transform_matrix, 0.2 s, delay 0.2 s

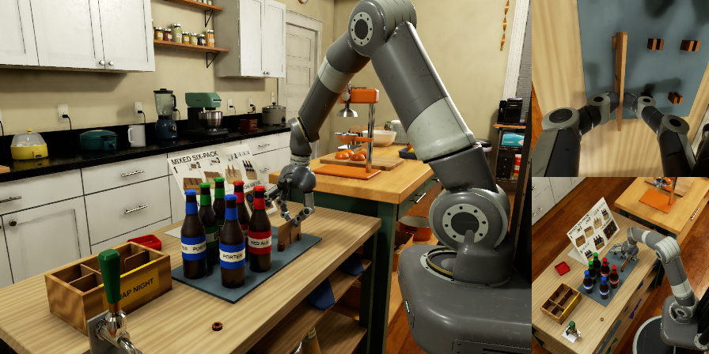R 436 -367 90, 11 -4 -99, 92 -38 12, 0, tips 0 -12 176, 30 122 159, 0 10 178, -30 122 159. Base. Camera 279 697 475, 22 -95 -23, -98 -22 -1
matrix: 0.380 0.919 0.109 0.436 0.925 -0.378 -0.040 -0.367 0.004 0.116 -0.993 0.090; gripper: 0.000; thumb: 0.000 -0.012 0.176; index: 0.030 0.122 0.159; middle: 0.000 0.010 0.178; ring: -0.030 0.122 0.159
base: 0.000 0.000 0.000

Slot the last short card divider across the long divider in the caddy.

matrix: 0.376 0.920 0.109 0.437 0.927 -0.374 -0.040 -0.366 0.004 0.116 -0.993 0.121; thumb: 0.000 0.008 0.165; index: 0.030 0.111 0.168; middle: 0.000 -0.021 0.160; ring: -0.030 0.111 0.168
